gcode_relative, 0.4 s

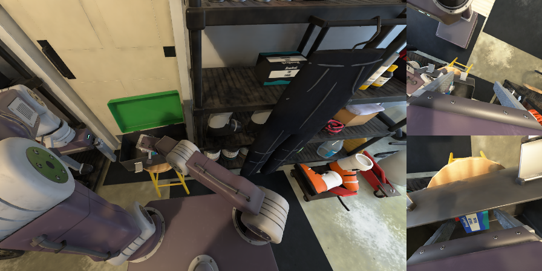R 508 234 714, 46 7 -89, -16 99 0, 104. L 283 360 999, 1 0 -100, -18 98 0, 110. Head -6 52. Camera 17 -5 1445, 61 -7 -79, -10 -99 0

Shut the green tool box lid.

T1 G91 G1 X-20.2 Y-17.7 Z67.1 A0.3 B1.4 C-1.1 S103.9
T2 G91 G1 X17.0 Y-4.6 Z-0.2 A0.9 B-0.8 C-4.0 S110.0
